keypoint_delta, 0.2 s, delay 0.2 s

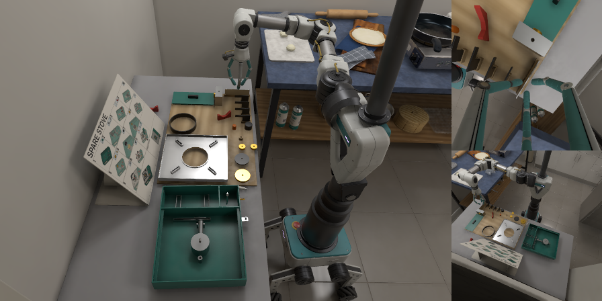R 92 885 1207, 0 100 0, 0 0 100, 24, tips 0 -18 199, 16 9 200, -16 9 199. Base. Camera 963, 3 75 66, 100 -4 0

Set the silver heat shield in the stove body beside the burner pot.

R499528500499499495499499504t500500501i501500500m500500500 B500500500
